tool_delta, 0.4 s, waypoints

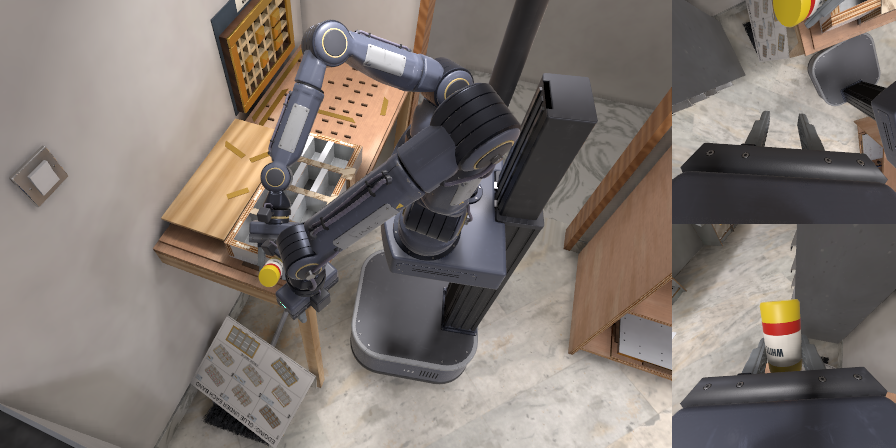R -159 923 492, -6 64 -76, -100 0 8, 43. L -62 828 362, 0 100 1, 72 -1 69, 40. Base. Camera 1879, -1 83 56, 100 2 0

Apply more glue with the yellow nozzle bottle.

R507446499504500497492 L500500500500500500500 B500500500
